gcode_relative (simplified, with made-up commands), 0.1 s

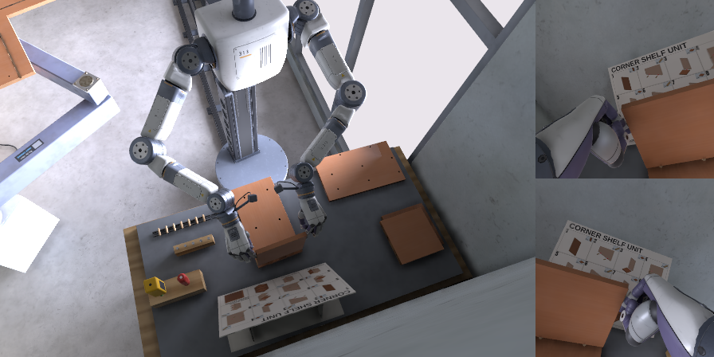R 699 -297 185, 45 23 -86, 87 -30 38, 0, tips 21 44 80, 17 49 125, 6 44 74, -10 40 66, -22 39 60. L 719 -103 183, 39 -32 -86, -92 -11 -38, 0, tips 21 -44 81, 17 -48 124, 6 -43 74, -11 -41 66, -22 -39 60. Base. Camera 981 -389 1412, -38 20 -90, 45 89 0

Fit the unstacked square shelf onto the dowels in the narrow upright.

T1 G91 G1 X0.6 Y-6.7 Z13.3 A0.2 B-0.1 C1.5 S0.0
T2 G91 G1 X2.5 Y5.5 Z13.5 A0.2 B0.0 C-1.5 S0.0
